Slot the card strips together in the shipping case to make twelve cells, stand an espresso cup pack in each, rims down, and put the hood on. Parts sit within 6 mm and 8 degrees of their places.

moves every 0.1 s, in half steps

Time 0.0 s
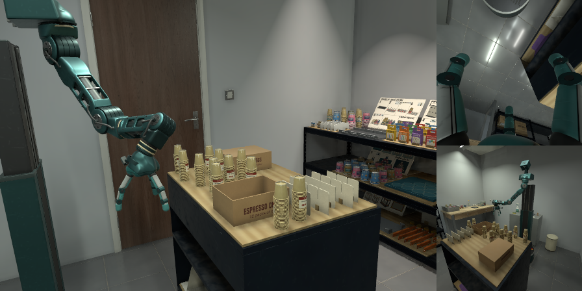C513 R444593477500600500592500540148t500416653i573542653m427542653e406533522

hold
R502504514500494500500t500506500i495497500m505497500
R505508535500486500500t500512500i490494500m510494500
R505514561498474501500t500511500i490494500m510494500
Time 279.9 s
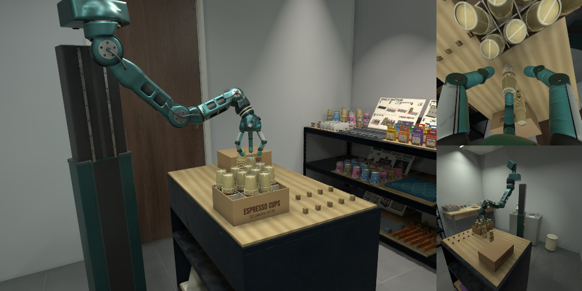C513 R536581576500600500419500558062t500461652i534520653m466520653e462537557

R508500588
R507502571
R504508544
R501514522
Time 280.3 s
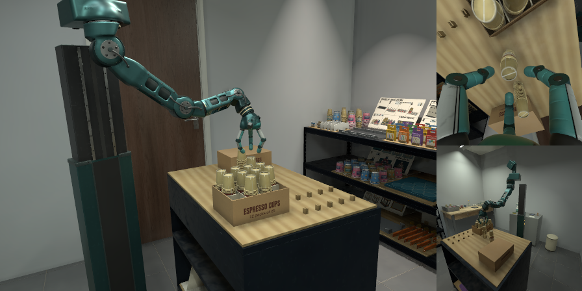C513 R537583589500600500419500558062t500461652i534520653m466520653e466530566

R501512506
hold
hold
hold
hold
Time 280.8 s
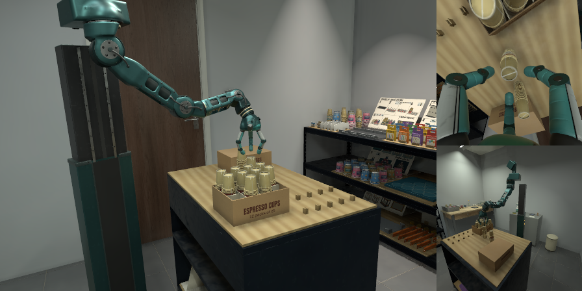C513 R537584589500600500419500558062t500461652i534520653m466520653e466529566

R502518499i499499500m501499500
R502536499t500504499i494496498m506497498
R499548498t500502500i498499500m502499500
R500548500t500503499i496498499m503498499
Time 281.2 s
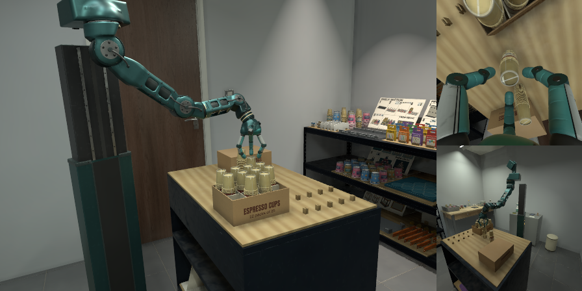C513 R537590589500600500419500558055t500463652i530517652m469518652e466529566

R500542500t500507499i491495498m509495498
R500530500t500501500i499499500m501499500
R500518500t500505500i494496499m506496499
Rt500497502i505503502m496503502
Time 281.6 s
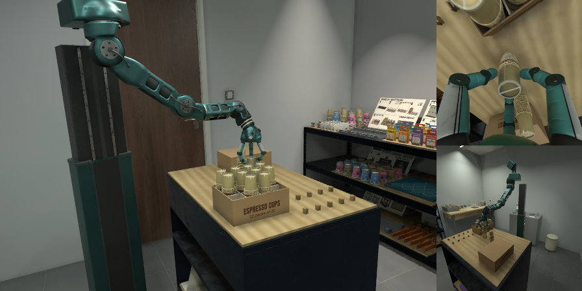C513 R537597589500600500419500558046t500467652i526515651m473515651e467528566

Rt500498501
Rt500501500i500500501m500500501
Rt500505500i496498500m504498500
hold
